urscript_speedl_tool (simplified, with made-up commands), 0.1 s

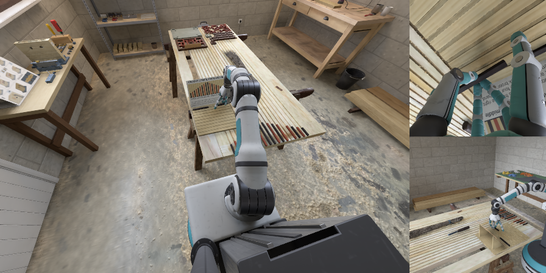R 157 731 806, 0 100 0, -32 0 95, 11, tips 0 -14 146, 92 -30 144, 8 11 146, -8 11 146, -90 -29 145. Base. Head -15 56. Camera 1538, 0 83 56, 100 0 0

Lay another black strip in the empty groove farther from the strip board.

speedl(in_tool([-0.141, -0.181, -0.026, 0.05, -0.07, -0.58]), a=5)
rq_move(255)
set_thumb([0.000, 0.000, 0.000])
set_index([0.000, 0.000, 0.000])
set_middle([0.000, 0.000, 0.000])
set_ring([0.000, 0.000, 0.000])
set_little([0.000, 0.000, 0.000])
set_base([0.000, 0.000, 0.00])
set_head([0.00, 0.00])
